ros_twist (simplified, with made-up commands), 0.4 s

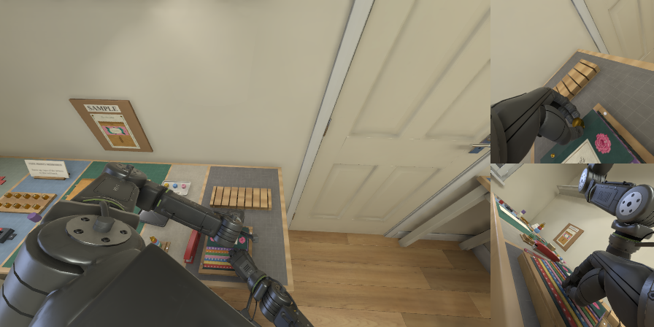R 271 205 39, 17 63 -76, 20 73 65, 0, tips 11 35 102, 20 38 104, 3 41 105, -11 40 102, -23 40 92. L 375 237 65, 0 0 -100, -91 -42 0, 12, tips 12 -26 104, 20 -51 105, 5 -50 105, -8 -36 47, -18 -35 43. Base. Head 33 46. Camera 119 45 739, 58 38 -72, 54 -84 0

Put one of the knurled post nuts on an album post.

right_twist: {linear: {x: 0.000, y: 0.000, z: 0.000}, angular: {x: 0.00, y: 0.00, z: 0.00}}
right_gripper: {position: 0.000}
right_thumb: {thumb_x: 0.002, thumb_y: 0.008, thumb_z: -0.002}
right_index: {index_x: -0.003, index_y: -0.002, index_z: 0.000}
right_middle: {middle_x: 0.000, middle_y: 0.000, middle_z: 0.000}
right_ring: {ring_x: 0.000, ring_y: 0.000, ring_z: 0.000}
right_little: {little_x: 0.000, little_y: 0.000, little_z: 0.000}
left_twist: {linear: {x: 0.000, y: 0.000, z: -0.017}, angular: {x: 0.00, y: 0.00, z: 0.00}}
left_gripper: {position: 0.000}
left_thumb: {thumb_x: 0.000, thumb_y: 0.000, thumb_z: 0.000}
left_index: {index_x: 0.000, index_y: 0.000, index_z: 0.000}
left_middle: {middle_x: 0.000, middle_y: 0.000, middle_z: 0.000}
left_ring: {ring_x: 0.000, ring_y: 0.000, ring_z: 0.000}
left_little: {little_x: 0.000, little_y: 0.000, little_z: 0.000}
cmd_vel: {linear: {x: 0.000, y: 0.000}, angular: {z: 0.000}}
head: {pan: 0.00, tilt: 0.00}
